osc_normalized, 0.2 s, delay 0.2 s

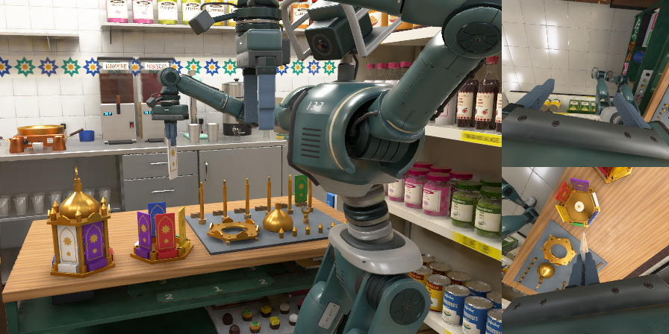R 436 -469 342, -1 0 -100, 89 -46 -1, 3. L 305 359 484, 0 0 -100, 0 -100 0, 110. Base. Camera 429 1016 538, -17 -97 -19, -99 17 -1

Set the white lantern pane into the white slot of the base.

[0.221, 0.148, -0.012, 0.001, 0.000, 0.073, 1.00, 0.000, 0.000, 0.000, 0.000, 0.000, 0.000, -1.00, 0.000, 0.000, 0.000]
